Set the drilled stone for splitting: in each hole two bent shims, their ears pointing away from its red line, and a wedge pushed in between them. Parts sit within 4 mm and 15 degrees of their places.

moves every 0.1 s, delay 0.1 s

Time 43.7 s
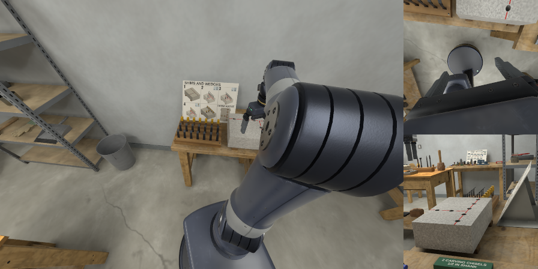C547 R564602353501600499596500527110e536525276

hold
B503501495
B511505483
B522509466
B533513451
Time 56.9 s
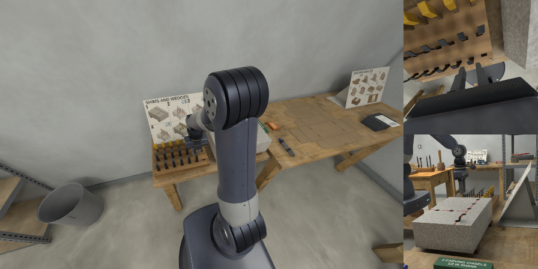C547 R499655360500600500596500527025e521533306

hold
hold
R500510500
R500521501
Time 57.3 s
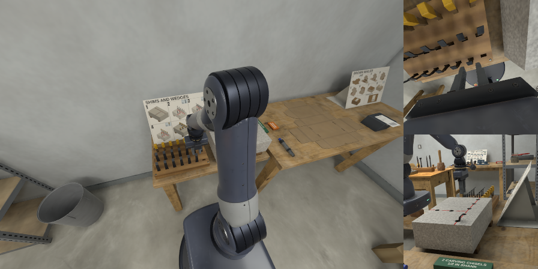C547 R500655360500600500596500527025e521533307

R500521501
R501515500500501500474
R501507499
hold
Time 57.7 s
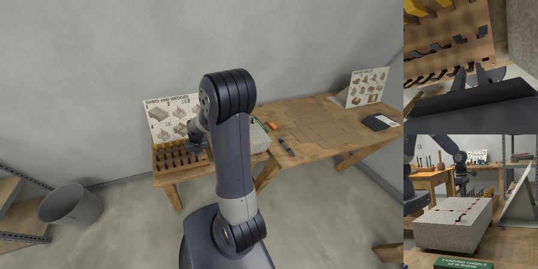C547 R500663360500600500597500526021e518537312

R500499500
hold
hold
R501496500
R501479500
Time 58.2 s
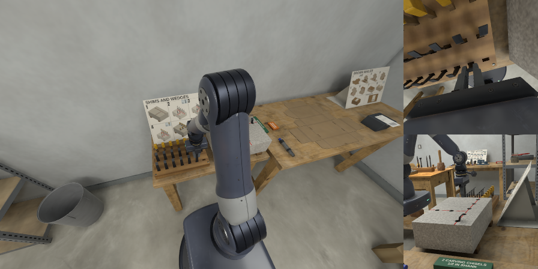C547 R500663360500600500597500526013e518537313

R502460501
R510449507
R521447515
R533453523500499500500
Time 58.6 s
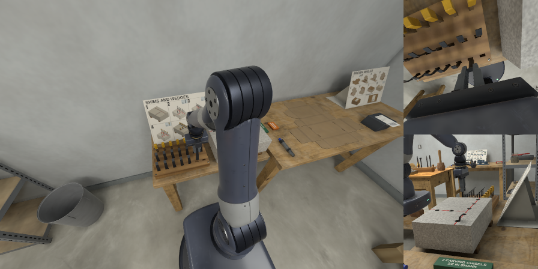C547 R501649362500600500597500526013e523532304

R541463530
R546472535
R548479536
R550483537
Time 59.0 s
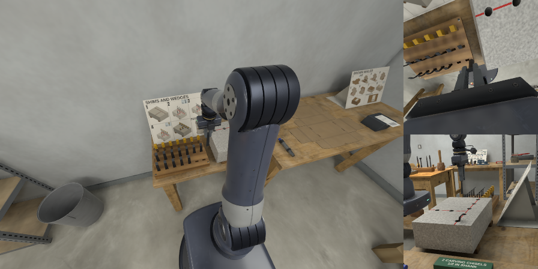C547 R517632374499600500596501526013e530530302

R550486538
R551491539
R551494539
R551496539
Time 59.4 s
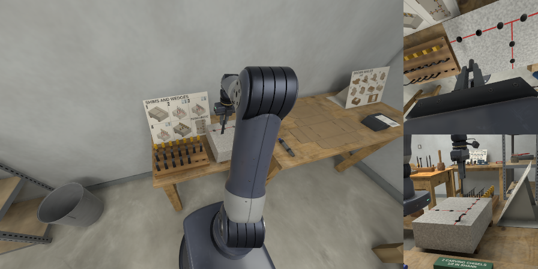C547 R539626391500600499596501526013e536535312

R551498538501499499500
R552500539
R549500537
R541501531
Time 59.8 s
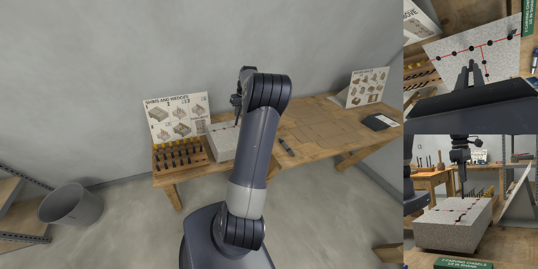C548 R562625408500600500596500527013e545545327

R530501522
R516500512
R505500503
hold
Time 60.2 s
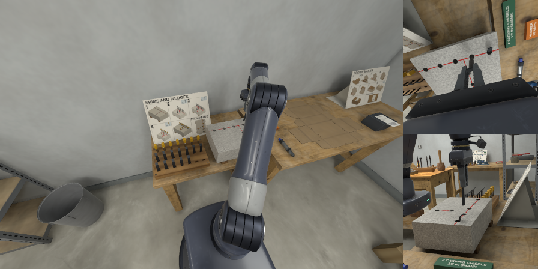C548 R575626418500600500596500527013e552556337

hold
R499499499
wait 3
R499499498
hold
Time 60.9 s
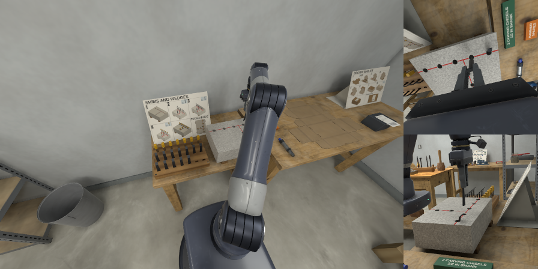C548 R575626418500600500596500527013e552555337

hold
hold
R500510498501501500500
R500521498502502500500
R500523499
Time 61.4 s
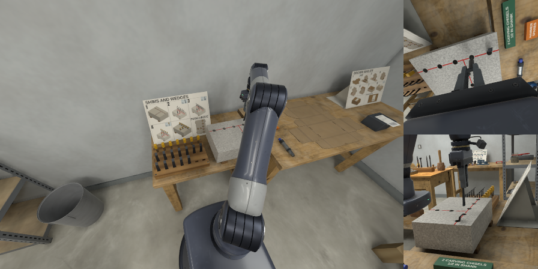C548 R575628418500600501596499526013e552555337

R500521499
R500526499
R500531499
R500531500
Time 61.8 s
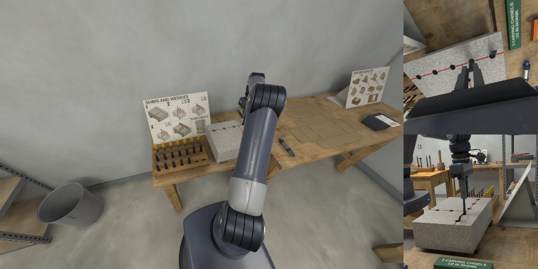C548 R575639417501600502597499525013e553557338

R500525500
R500517500500501500500
R500509499
hold
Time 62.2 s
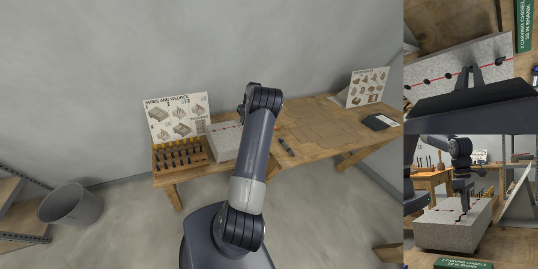C548 R575650418500600502597499525013e553560341

hold
hold
R500499499500500500512
hold
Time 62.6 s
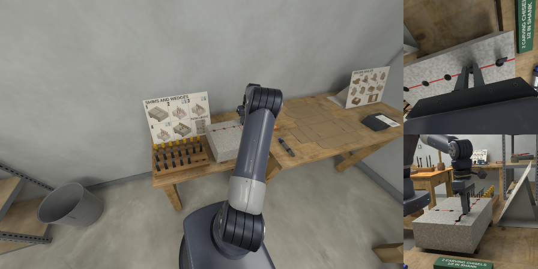C548 R575651418500600502597499525013e554561341

hold
hold
R500491499
R499476499499500500500
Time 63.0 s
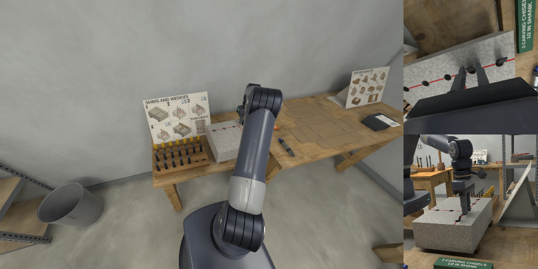C548 R575651418500600501597499525025e554561341

R487472490
R466484475
R451495464499499500500
R447499461
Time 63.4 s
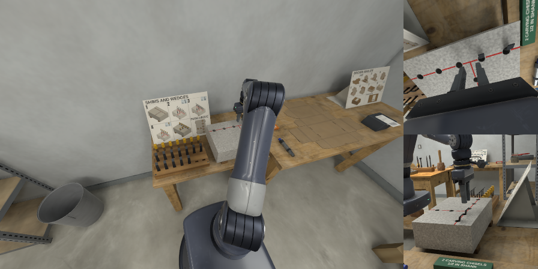C548 R565643411501600500597499525025e549553336

R446500461
R447501462500500501500
R446502461
R447503461
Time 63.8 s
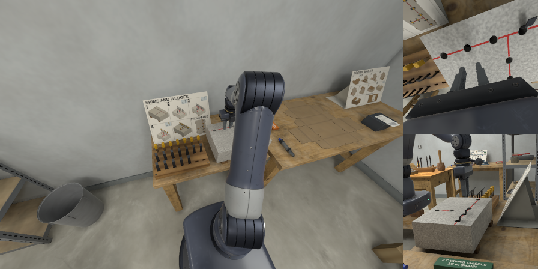C548 R542643395500600500597500526025e539542323

R448503462
R448504462
R447506462
R447507462
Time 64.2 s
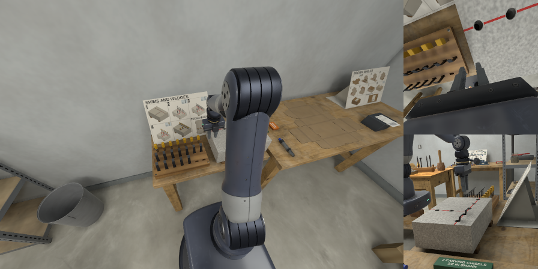C547 R519645378500600500597499526025e530535312

R448509463
R448512463499499501500
R455514468
R466517476
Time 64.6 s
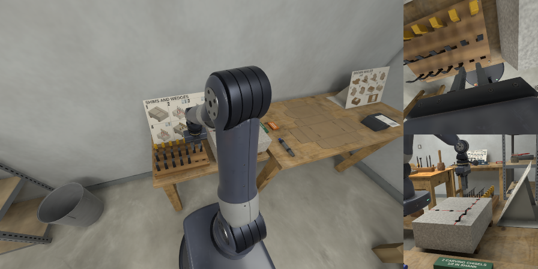C547 R496650362500600500596500526025e521533306

R480515486
R492507495
R499502499
R501500500500500500500
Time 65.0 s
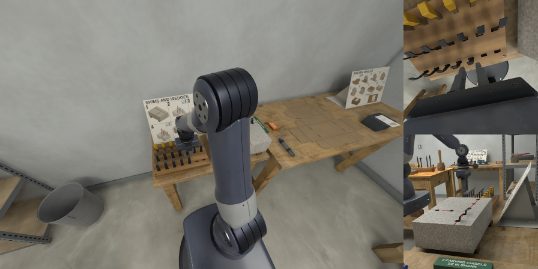C547 R489655357500600500596500526025e516534306

hold
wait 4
R501499501
hold
R501500500
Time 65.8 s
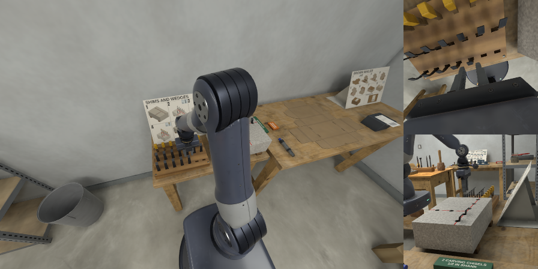C547 R489655357500600500596500526025e516534306

R501500499
hold
R501505499
R500516499
R499521500
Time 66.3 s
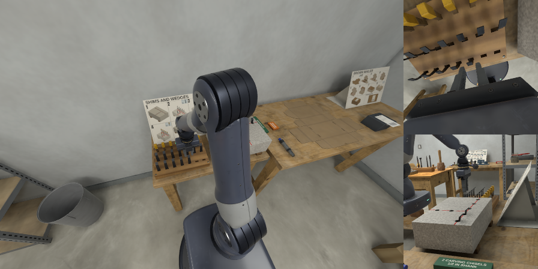C547 R489656357500600500596500526025e516534307

R500518500
R501511500500501500474
hold
hold
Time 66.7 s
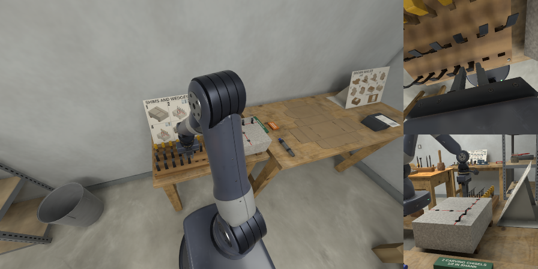C547 R489663357500600500597500526021e513537312

hold
hold
hold
R501489499
R500469499
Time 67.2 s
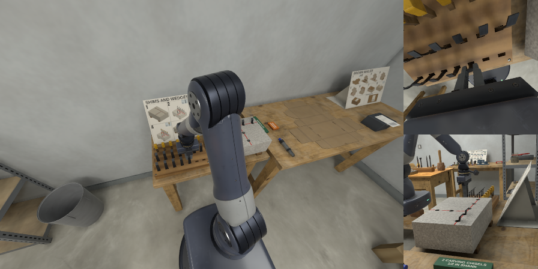C547 R489663357500600500597500526013e513537312

R507454501500503500500
R520449505500510500500
R535453509500518500500
R546462512500525500500
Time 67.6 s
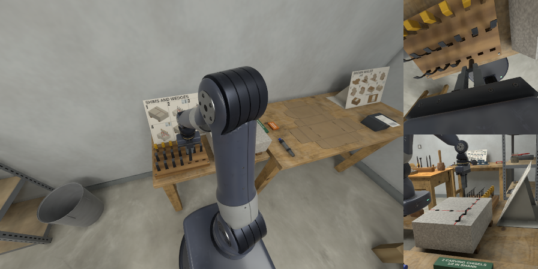C547 R493647358500600500598500519013e520531301

R553471514500528500500
R557477515500529500500
R559482515500529499500
R560485516500529499500
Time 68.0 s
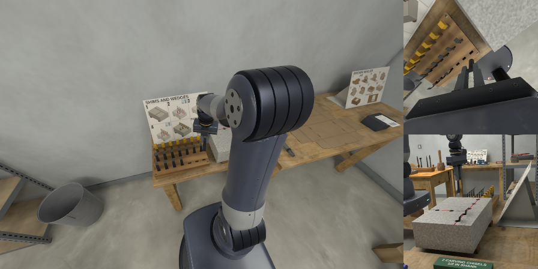C547 R514633364499600500598501479013e530528294

R560488516500528499500
R561490516500529499500
R560493517500529499500
R561495517500529500500
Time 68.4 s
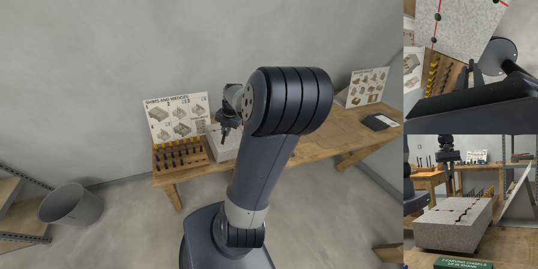C547 R540627371500600500580500440013e536528296

R562497517500528500500
R561498516500528499500
R554500514500526499500
R543502512500521499500
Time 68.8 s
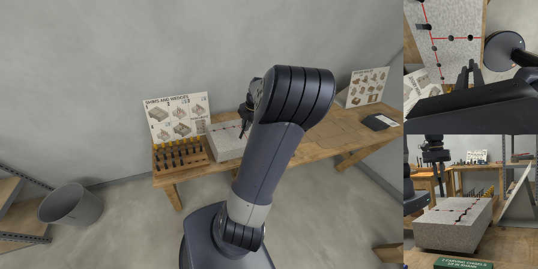C547 R566625378499600500547500412013e544532304

R528502508500513499500
R512502504
R503501500500501500500
hold
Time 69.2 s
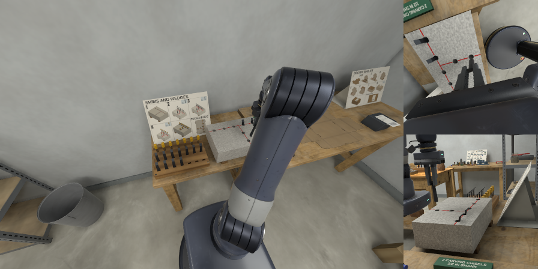C548 R579626381500600500528500404013e549534309

hold
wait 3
R498500499
hold
hold
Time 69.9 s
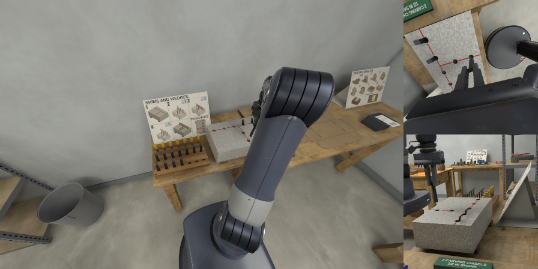C548 R579626381500600499528500404013e550534309

hold
R500510500500502500500
R500521501
R500524501500501500500
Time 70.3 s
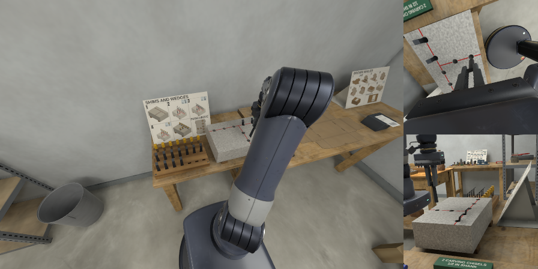C547 R579628381500600500526500404013e550535309

R500523500500501499500
R500526499
R501530499500500500500
R501530500
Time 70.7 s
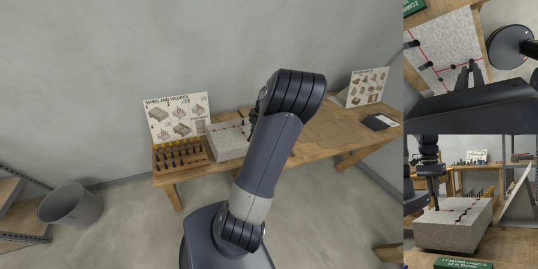C547 R579639381501600499525499403013e551537314

R501527500
R500518500
R500509499
R500503499
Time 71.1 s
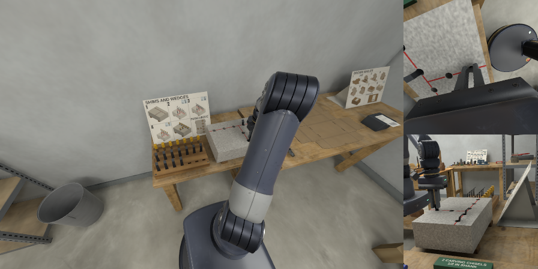C548 R579650382500600499525499403013e553541319

hold
hold
hold
R500500499500500500512
hold
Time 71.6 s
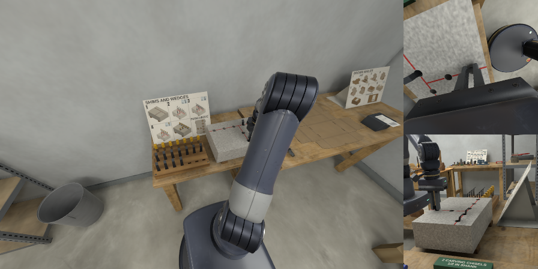C548 R579651381500600499525499403013e554541319

hold
hold
R500491500
R499476500
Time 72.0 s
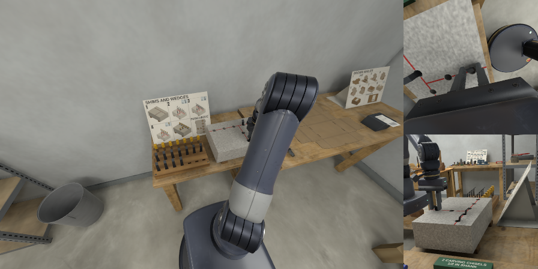C548 R579651381500600499525499403025e554541319

R485473496501496500500
R460484489501489500500
R443495483500482500500
R437499482500475500500
